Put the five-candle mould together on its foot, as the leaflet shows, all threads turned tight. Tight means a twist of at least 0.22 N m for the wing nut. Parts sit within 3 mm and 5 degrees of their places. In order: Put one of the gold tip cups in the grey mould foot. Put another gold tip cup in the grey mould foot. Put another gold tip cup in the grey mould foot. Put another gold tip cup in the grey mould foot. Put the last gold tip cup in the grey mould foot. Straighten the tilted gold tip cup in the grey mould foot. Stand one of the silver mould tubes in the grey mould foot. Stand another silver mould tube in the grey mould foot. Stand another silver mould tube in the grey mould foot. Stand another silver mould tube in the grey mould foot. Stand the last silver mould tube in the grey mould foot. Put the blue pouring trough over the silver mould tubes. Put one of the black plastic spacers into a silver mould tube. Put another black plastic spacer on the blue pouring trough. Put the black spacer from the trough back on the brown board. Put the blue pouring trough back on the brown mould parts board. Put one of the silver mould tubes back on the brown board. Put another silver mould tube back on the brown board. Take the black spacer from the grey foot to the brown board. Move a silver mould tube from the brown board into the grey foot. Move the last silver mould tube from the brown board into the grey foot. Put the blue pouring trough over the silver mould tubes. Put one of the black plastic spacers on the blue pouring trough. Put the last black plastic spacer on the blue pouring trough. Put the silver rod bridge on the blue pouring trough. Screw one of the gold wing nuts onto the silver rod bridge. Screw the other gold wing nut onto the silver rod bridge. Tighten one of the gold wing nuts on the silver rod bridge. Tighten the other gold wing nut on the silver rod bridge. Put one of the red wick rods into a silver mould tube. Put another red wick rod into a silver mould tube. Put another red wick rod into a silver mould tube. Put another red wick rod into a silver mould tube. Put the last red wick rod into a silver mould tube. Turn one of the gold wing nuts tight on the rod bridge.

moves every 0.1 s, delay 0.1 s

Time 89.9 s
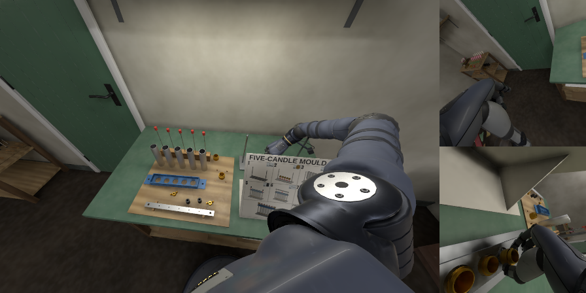C547 R570659382481595526420500440016t516525624i515568625m507545562r490543556l478542551e603563330 L355556240501600500557500417072t515512623i516395624m506457574r490460566l478461560e382563166 E465547

R503510495
R504509495
Rt500516496i502484495
R505508495
R505504495
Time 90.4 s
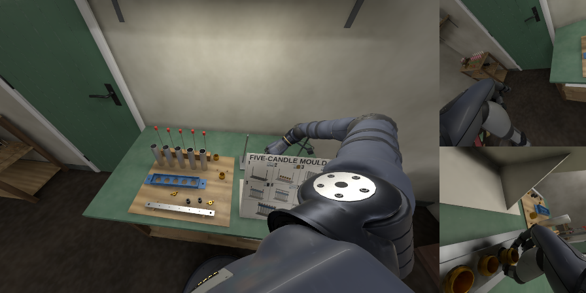C547 R570660383480595526420500440016t516525624i515568625m507545562r490543556l478542551e603563330 L355556240501600501556500417072t515512623i516395624m506457574r490460566l478461560e383563166 E465547

R505500495
R505495497
R505492498
R505493498 L503498499
hold
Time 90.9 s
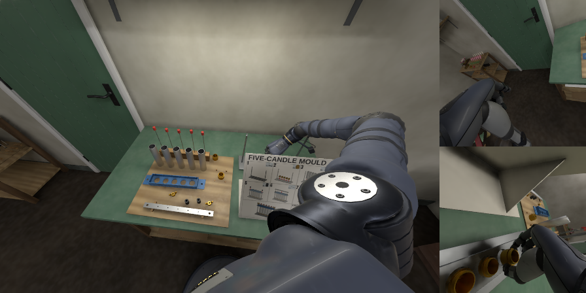C547 R569657380480595524420498440016t515525624i515568625m507545562r490543556l478542551e602561327 L354555239500600500556500417072t515512623i516395624m506457574r490460566l478461560e380563164 E465547

L499501498
R499500499
R499500500 L501500499
hold
hold
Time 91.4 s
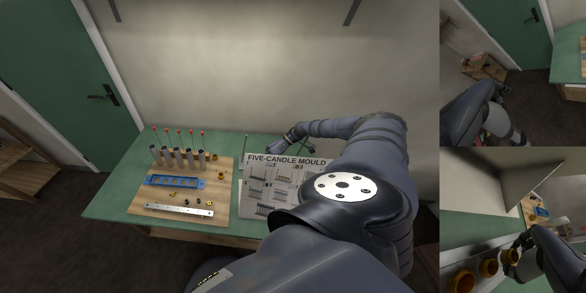C547 R569657380480595524420498440016t515525624i515568625m507545562r490543556l478542551e603561327 L354555239500600500556500417072t515512623i516395624m506457574r490460566l478461560e380563165 E465547

hold
R499491500t502517496
R498485500
R491489500499500500500 L500500500
R482498501498500501500
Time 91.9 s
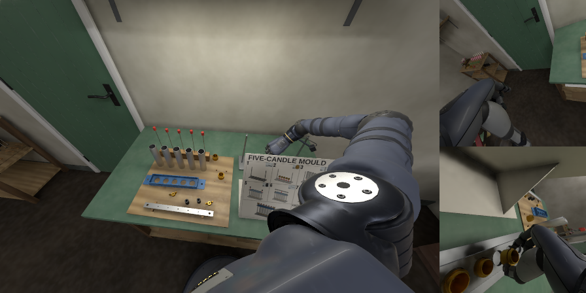C547 R568654380481595524420498440016t515525624i515568625m507545562r490543556l478542551e604559326 L354555239500600500556500417072t515512623i516395624m506457574r490460566l478461560e380563165 E465547

R475501502497500501500
R476501503497500500500
R484507502
R494513500
R499510499
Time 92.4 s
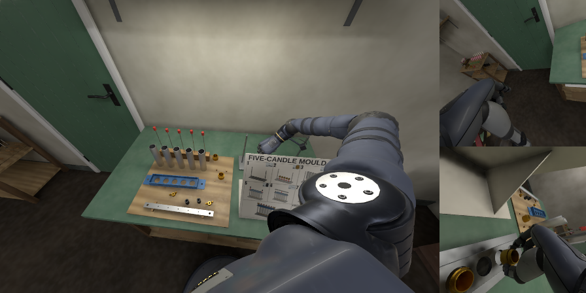C547 R558656381480596520420496440016t515525624i515568625m507545562r490543556l478542551e601562329 L354555239500600500556500417072t515512623i516395624m506457574r490460566l478461560e381563165 E465547

R500503500500500501500
R500500500
hold
hold
R500501499
R501502500
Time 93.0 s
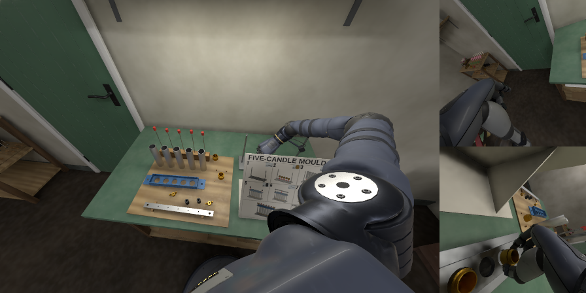C547 R558658381479596520420495440016t515525624i515568625m507545562r490543556l478542551e600563330 L354555239500600500556500417072t515512623i516395624m506457574r490460566l478461560e381563165 E465547

R501503500
R500503500
R500504500
R500504500t503517496i502485496
R500505500
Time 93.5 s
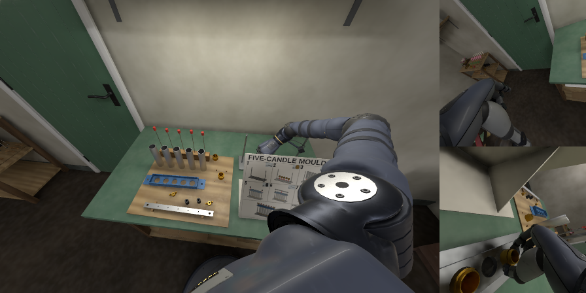C547 R558660381479596520420495440016t515525624i515568625m507545562r490543556l478542551e599564331 L354555239500600500556500417072t515512623i516395624m506457574r490460566l478461560e380563165 E465547

R500505499
R500505499
hold
hold
hold
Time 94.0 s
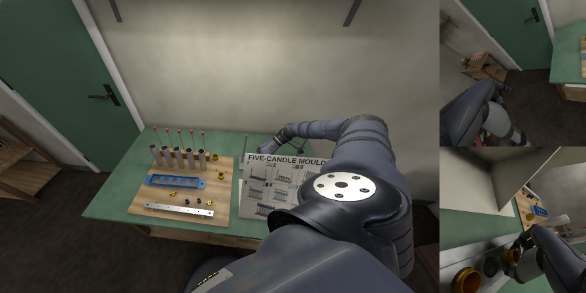C547 R558661381479596520420495440016t515525624i515568625m507545562r490543556l478542551e598565331 L354555239500600500556500417072t515512623i516395624m506457574r490460566l478461560e381563165 E465547

Rt503512497i502488497
Rt501504499i501496499
Rt500499500i500501500
Rt500498500i500502500
Rt500496500i500502500
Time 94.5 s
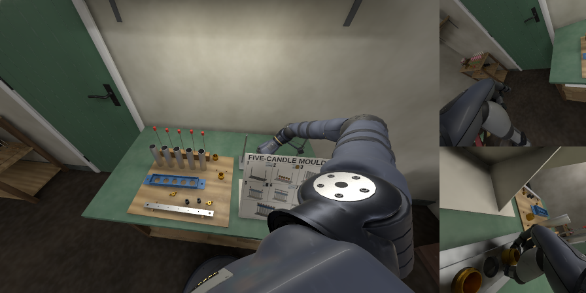C547 R558661381479596520420495440018t515525624i515570625m507545562r490543556l478542551e598565331 L354555239500600500556500417072t515512623i516395624m506457574r490460566l478461560e381563165 E465547

Rt500495500i500503500
hold
Rt501495501i500501500
R501499501t501495501
R501489500i500499500
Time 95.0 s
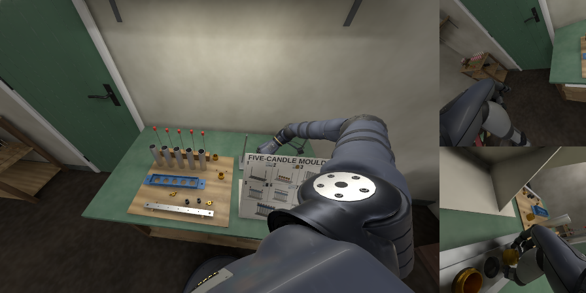C547 R558661381479596520420495440022t514522624i515574625m507545562r490543556l478542551e598565331 L354555239500600500556500417072t515512623i516395624m506457574r490460566l478461560e381563165 E465547

R499476499499500499500
R496461495497499497500t500500499i500499500m500499504r500498502l500499501
R491452490495497495500t500501500i500501500m500499506r500498506l501498505
R485451486494496493500r500500505l500499504
R479457482494496493500m500500506r500500503l501499503
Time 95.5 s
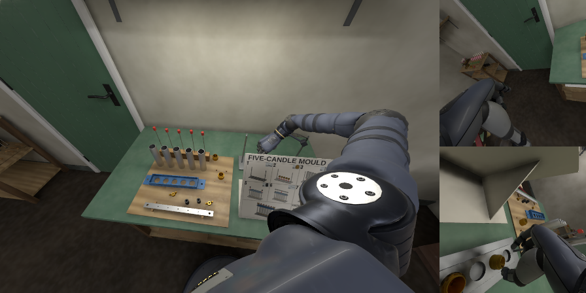C547 R556646379483597516421496438025t515518624i515573625m507544566r490541558l478540552e603558327 L354555239500600500556500417072t515512623i516395624m506457574r490460566l478461560e380563165 E465547

R471467481494496494500i500501500m500500506r500500502l500500502
R464476481494496494500r500500502
R457487482494496494500m500500503r500500502l500500502
R451497484493496493500r500500502
R447506487493496493500r500500502l501500502
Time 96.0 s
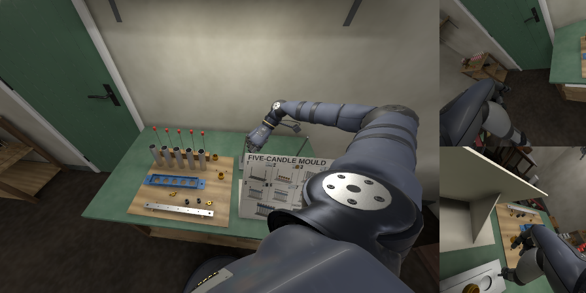C547 R540631368494600505426499433026t515519625i515575625m507544573r490541563l478540557e603556328 L354555239500600500556500417072t515512623i516395624m506457574r490460566l478461560e380563165 E465547

R447513489493496493500r500500502e463514529
R449520490494496493500
R452525491494496493500r500499501l500500501
R458531491494496493500r500499501
R465536492494496494500
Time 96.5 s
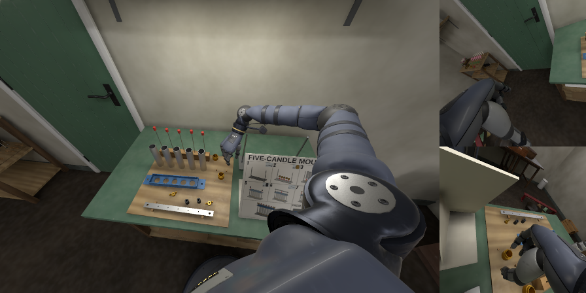C547 R514638362508599492431500428026t515519625i515575625m507544574r490541565l479540559e583565342 L354555239500600500556500417072t515512623i516395624m506457574r490460566l478461560e381563165 E465547

R475541493495496494500
R485544494495497494500
R493539497e472519502
R498530499499499499500
R500516500
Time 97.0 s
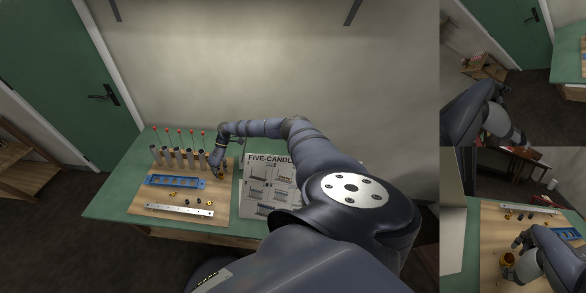C547 R502659359520597483435500424026t515519625i515575625m507544574r490540566l478540559e562578347 L354555239500600500556500417072t515512623i516395624m506457574r490460566l478461560e381563165 E465547

R501506499
hold
hold
R500499501t500505500i500496500
R500498501t500506500i500495500
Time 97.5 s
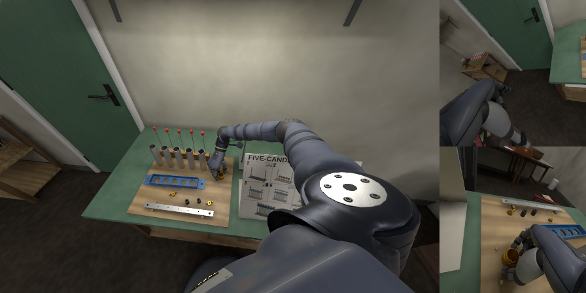C547 R502664359519597483436500423026t515519625i515575625m507544574r490540566l478540559e560580347 L354555239500600500556500417072t515512623i516395624m506457574r490460566l478461560e381563165 E465547

hold
Rt500505500i500495500
Rt500505500i500495500
Rt500501500i500499500
Rt500507498i501493498m500500499r500500499
Rt501514496i502487497m500500497r500500497l501500498
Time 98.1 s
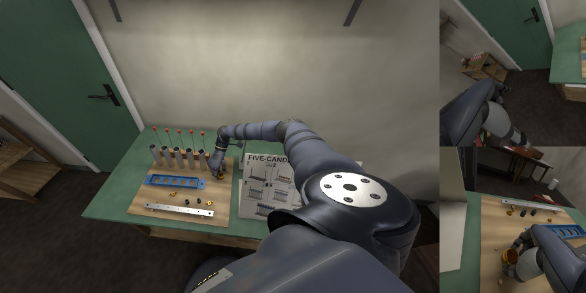C547 R502663359519597483436500423018t515524625i515570626m507544574r490540566l478540559e560579347 L354555239500600500556500417072t515512623i516395624m506457574r490460566l478461560e381563165 E465547

Rt501518495i502483496
R501498500m500500497r500500497l501501497
R501488500t501518495i502483495m500500497r500500497
R502475500t502517495m500500497l501500498
R506464501500499500500m500500497r500500497l500500498
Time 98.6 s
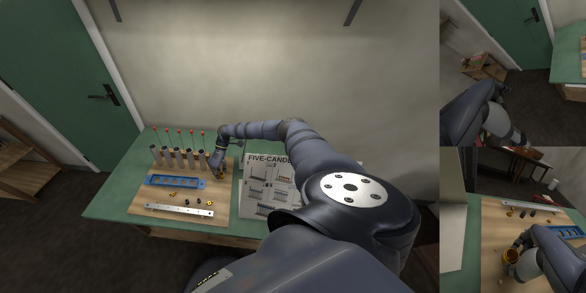C547 R502660359519597483436500423015t514526624i515569625m507544569r490540562l479540556e561579347 L354555239500600500556500417072t515512623i516395624m506457574r490460566l478461560e381563165 E465547

R513459502
R524459504500498500500m500500497r500501497l500500498e525477499
R534462505e531475495
R541466506499498500500m500500497r500501498l500501498
R545470507499498500500
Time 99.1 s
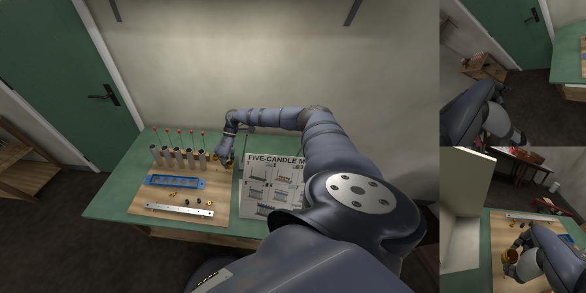C547 R514640361520597484438500422015t515526624i515568625m507544565r490541558l479540553e573567346 L354555239500600500556500417072t515512623i516395624m506457574r490460566l478461560e381563165 E465547

R548474508499498499500
R548477509500498499500m500501498r500501499l500501498
R549482511
R550487514500498500500
R550494517r500501499
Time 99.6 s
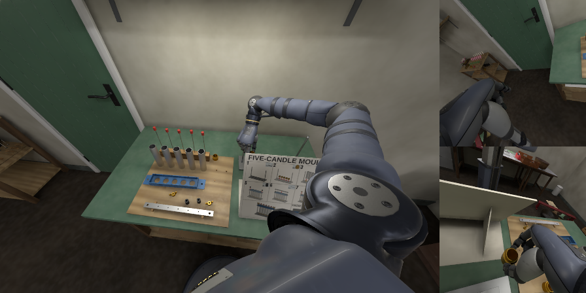C547 R540628366520597485440500420016t515526624i515568625m507545562r490542557l478542551e589560339 L354555239500600500556500417072t515512623i516395624m506457574r490460566l478461560e381563165 E465547

R547502519499498499500
R541511520499498499500
R535520521500498499500e491504506
R527531520500498499500
R520540519
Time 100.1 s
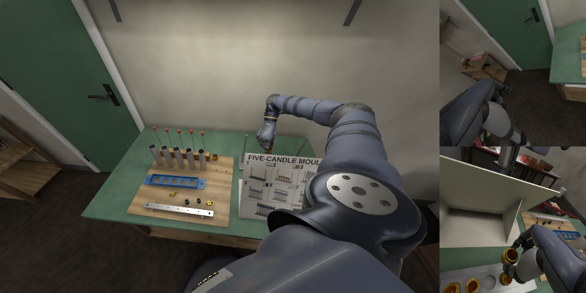C547 R562633376521597485443499418016t515526624i515568625m507545562r490543556l478542550e591560338 L354555239500600500556500417072t515512623i516395624m506457574r490460566l478461560e380563165 E465547

R514547514500498499500
R508549510501498499500
R503542505501498500500
R500531502
R499516500
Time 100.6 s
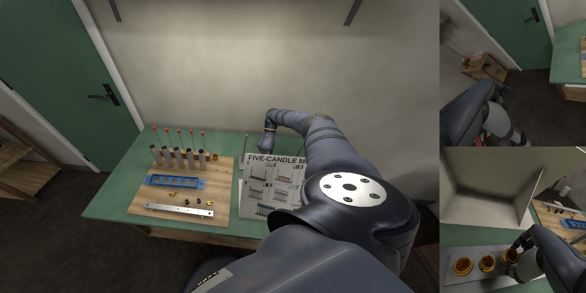C547 R568656381521597485445499416016t515526624i515568625m507545562r490543556l478542550e577573343 L354555239500600500556500417072t515512623i516395624m506457574r490460566l478461560e380563165 E465547

R499505499
hold
hold
R499501500
R498502500
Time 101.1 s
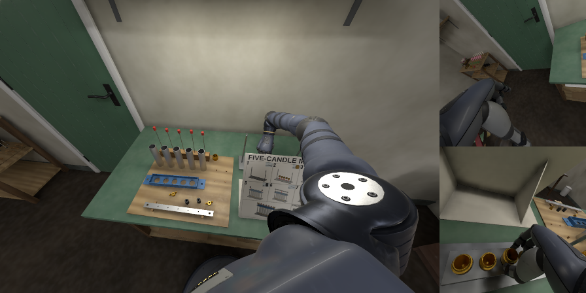C547 R568658381521597485445499416016t515526624i515568625m507545562r490543556l478542550e574576344 L354555239500600500556500417072t515512623i516395624m506457574r490460566l478461560e380563165 E465547

R498502499
R499502499
R500503500
R500503500
R500503500
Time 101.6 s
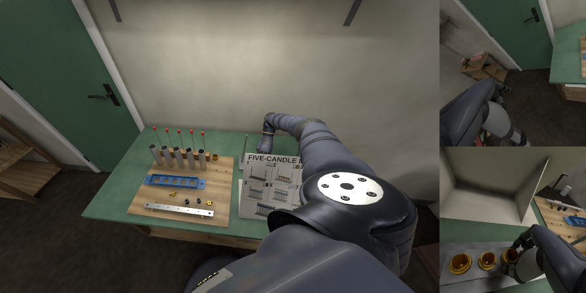C547 R567660381521597485445499416016t515526624i515568625m507545562r490543556l478542550e573577344 L354555239500600500556500417072t515512623i516395624m506457574r490460566l478461560e380563165 E465547

R500503500
hold
hold
hold
hold
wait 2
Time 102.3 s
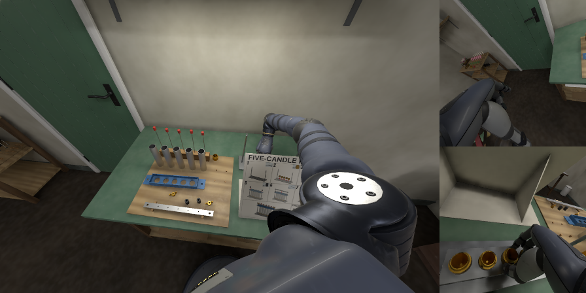C547 R567661381521597486445499416016t515526624i515568625m507545562r490543556l478542550e572578344 L354555239500600500556500417072t515512623i516395624m506457574r490460566l478461560e380563165 E465547

hold
R501500500t501509498i502491498
Rt501500500i500499500
Rt500498500i500501500
Rt500497500i500502500
Rt500496500i500503500
Rt500495500i500505500m500499503r500499502l500499501
Rt500495500i500503500m500499506r500497503l501498505
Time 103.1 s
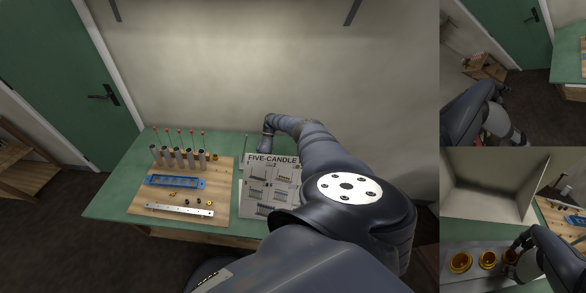C547 R568661381521597485445499416021t515522624i515572625m507545562r490543556l478542550e572578344 L354555239500600500556500417072t515512623i516395624m506457574r490460566l478461560e380563165 E465547

Rt500495500r500498506l500498504
Rm499500506r500499504l501498506
Rt500499500m499500506
R499495500t500501500r500500502l501500504
R499487500r500500502l500500502
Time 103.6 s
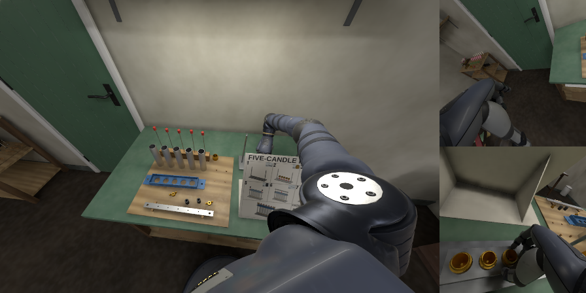C547 R568661381521597485445499416027t515517624i515575625m506544572r490540562l479539557e572578344 L354555239500600500556500417072t515512623i516395624m506457574r490460566l478461560e380563165 E465547

R497481503501503500500m500500502r500500502l500500502
R494480507501508500500r500500502e506486501
R487482512502513500500r500500502
R480483518503516500500r500500502
R476485520503518501500
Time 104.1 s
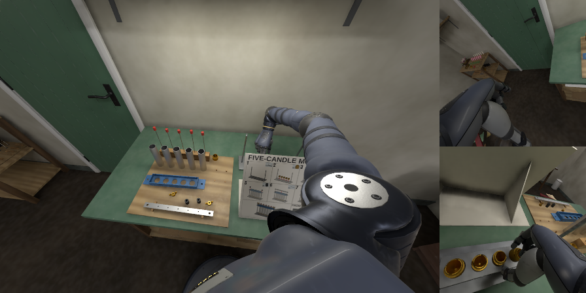C547 R563652385520597485434502425026t515518624i515575625m506543574r490540565l479539560e576572344 L354555239500600500556500417072t515512623i516395624m506457574r490460566l478461560e380563165 E465547

R474487521503519501500
R473489520503519501500
R471491519504519501500
R471492518504519500500
R469492517504518501500
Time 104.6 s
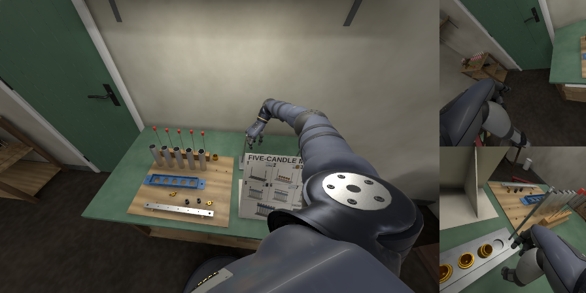C547 R549646396513598485412504452026t515518624i515575625m506543574r490540566l479539560e572571346 L354555239500600500556500417072t515512623i516395624m506457574r490460566l478461560e381563165 E465547

R468494515504518501500
R467495513504519501500e505493500
R466496510503519501500
R465497506503519501500
R465499502504519501500
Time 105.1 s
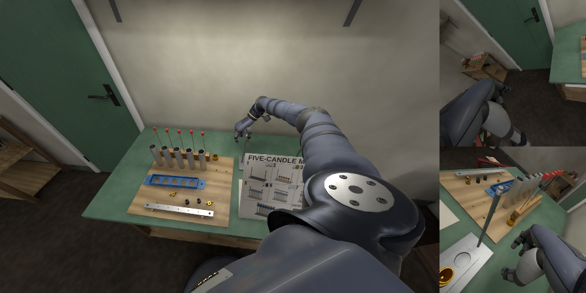C547 R531643403508599487401506485026t515518624i515575625m506543574r490540566l479539560e572569346 L354555239500600500556500417072t515512623i516395624m506457574r490460566l478461560e381563165 E465547

R465500498504518501500
R465501494504518501500
R466503491504519500500
R467505488504519501500e508492498
R468507484504519501500
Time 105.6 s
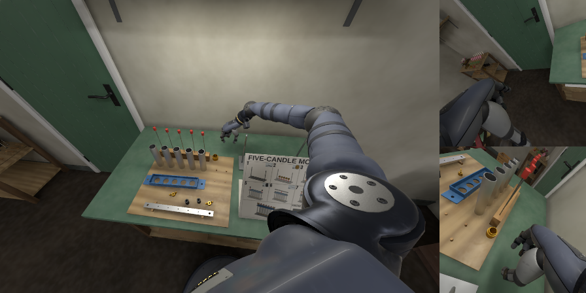C547 R512644401504600492402505520026t515518624i515575625m506543574r490540566l479539560e578567344 L354555239500600500556500417072t515512623i516395624m506457574r490460566l478461560e381563165 E465547

R471510483503519501500
R473513482503518501500
R477515483503516501500
R482516486502514501500
R488518490502513501500
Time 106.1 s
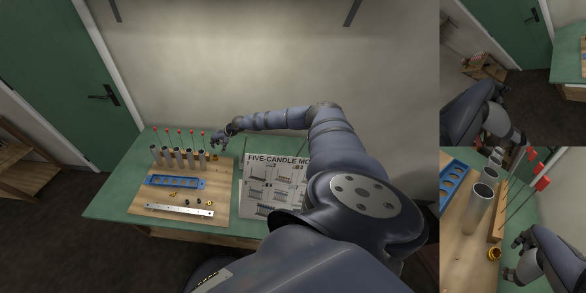C547 R498651392501600497413503549026t515518624i515575625m506543574r490540566l479539560e578564345 L354555239500600500556500417072t515512623i516395624m506457574r490460566l478461560e381564165 E465547

R492521492502513501500
R496524495502511501500e494513500
R498525498
R499520500501503500500
R500510501
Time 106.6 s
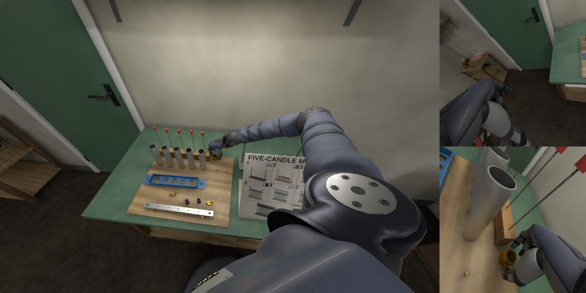C547 R494662390500600500423500563026t515518624i515575625m506543574r490540566l479539560e573568346 L354555239500600500556500417072t515512623i516395624m506457574r490460566l478461560e380563165 E465547

R501502500500500500500
hold
hold
hold
Rt500505500i500495500
hold
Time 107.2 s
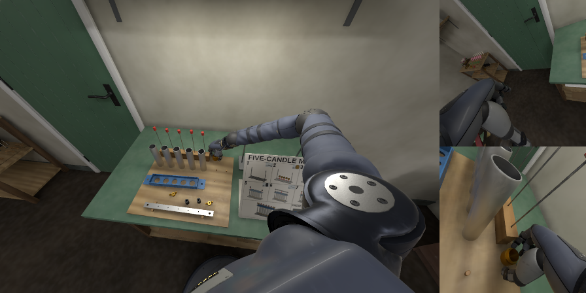C547 R494664390500600500423500564025t515518624i515575625m506543574r490540566l479539560e573570346 L354555239500600500556500417072t515512623i516395624m506457574r490460566l478461560e381563165 E465547

R500500500i500495500
Rt500504500i500494500
Ri500494500
Rt500504500i500499500
Rt500505499i501493498l500500499
Rt501511497i502487496m500500497r500500497l500500497
Rt501516496i502481495l501500497
